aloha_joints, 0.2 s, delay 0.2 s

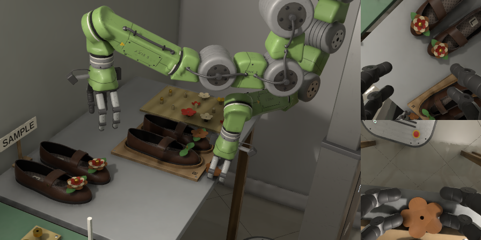R joints -76 5 9 85 132 118 108, 210 193 -13, 14 1 -99, -29 96 -3, 45, tips 18 -30 131, 18 30 131, -18 31 131, -18 -32 131. L joints 39 -5 86 36 111 158 -139, 429 479 240, 0 0 -100, 85 -52 0, 77, tips 18 47 147, 18 -47 147, -18 -47 147, -18 47 147. Torso joints 772. Base. Camera -336 1298 883, 46 -73 -50, -82 -56 6
[0.676, -0.092, 1.501, 0.625, 1.941, 2.752, -2.419, 0.61, 0.018, 0.047, 0.147, 0.018, -0.047, 0.147, -0.018, -0.047, 0.147, -0.018, 0.047, 0.147, -1.332, 0.092, 0.152, 1.477, 2.308, 2.067, 1.887, 0.36, 0.018, -0.030, 0.131, 0.018, 0.030, 0.131, -0.018, 0.031, 0.131, -0.018, -0.032, 0.131, 0.772, 0.000, 0.000, 0.000]

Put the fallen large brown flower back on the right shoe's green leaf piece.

[0.676, -0.092, 1.500, 0.625, 1.942, 2.752, -2.419, 0.62, 0.018, 0.047, 0.147, 0.018, -0.047, 0.147, -0.018, -0.047, 0.147, -0.018, 0.046, 0.147, -1.334, 0.092, 0.156, 1.479, 2.302, 2.076, 1.882, 0.36, 0.018, -0.030, 0.131, 0.018, 0.031, 0.131, -0.018, 0.032, 0.131, -0.018, -0.031, 0.131, 0.772, 0.000, 0.000, 0.000]
